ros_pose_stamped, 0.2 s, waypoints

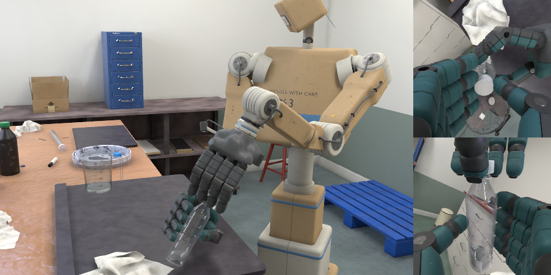R 726 -110 159, 91 35 23, 23 -87 45, 42, tips 0 -36 180, 43 32 183, 14 32 183, -14 32 183, -43 32 183. L 702 -70 248, 36 -34 -87, -93 -14 -33, 22, tips 0 31 180, 43 -17 183, 14 -17 183, -14 -17 183, -43 -17 183. Camera 1628 357 660, -87 -42 -25, -43 90 1
right_pose: {position: {x: 0.7265, y: -0.1101, z: 0.1592}, orientation: {x: 0.567, y: 0.255, z: 0.782, w: 0.041}}
right_gripper: {position: 0.0422}
right_thumb: {thumb_x: 0.0000, thumb_y: -0.0365, thumb_z: 0.1800}
right_index: {index_x: 0.0427, index_y: 0.0315, index_z: 0.1832}
right_middle: {middle_x: 0.0142, middle_y: 0.0315, middle_z: 0.1832}
right_ring: {ring_x: -0.0142, ring_y: 0.0315, ring_z: 0.1832}
right_little: {little_x: -0.0427, little_y: 0.0315, little_z: 0.1832}
left_pose: {position: {x: 0.7018, y: -0.0702, z: 0.2481}, orientation: {x: 0.710, y: -0.656, z: 0.255, w: 0.005}}
left_gripper: {position: 0.0218}
left_thumb: {thumb_x: 0.0000, thumb_y: 0.0307, thumb_z: 0.1804}
left_index: {index_x: 0.0427, index_y: -0.0169, index_z: 0.1833}
left_middle: {middle_x: 0.0142, middle_y: -0.0169, middle_z: 0.1833}
left_ring: {ring_x: -0.0142, ring_y: -0.0169, ring_z: 0.1834}
left_little: {little_x: -0.0427, little_y: -0.0168, little_z: 0.1833}

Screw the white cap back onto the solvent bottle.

right_pose: {position: {x: 0.7270, y: -0.1101, z: 0.1600}, orientation: {x: 0.567, y: 0.251, z: 0.784, w: 0.038}}
right_gripper: {position: 0.0268}
right_thumb: {thumb_x: 0.0000, thumb_y: -0.0239, thumb_z: 0.1771}
right_index: {index_x: 0.0427, index_y: 0.0253, index_z: 0.1817}
right_middle: {middle_x: 0.0142, middle_y: 0.0264, middle_z: 0.1821}
right_ring: {ring_x: -0.0142, ring_y: 0.0253, ring_z: 0.1817}
right_little: {little_x: -0.0427, little_y: 0.0253, little_z: 0.1817}
left_pose: {position: {x: 0.7013, y: -0.0701, z: 0.2472}, orientation: {x: 0.386, y: -0.886, z: 0.236, w: -0.096}}
left_gripper: {position: 0.0056}
left_thumb: {thumb_x: 0.0000, thumb_y: 0.0176, thumb_z: 0.1765}
left_index: {index_x: 0.0427, index_y: -0.0107, index_z: 0.1816}
left_middle: {middle_x: 0.0142, middle_y: -0.0102, middle_z: 0.1816}
left_ring: {ring_x: -0.0142, ring_y: -0.0113, ring_z: 0.1817}
left_little: {little_x: -0.0427, little_y: -0.0107, little_z: 0.1816}
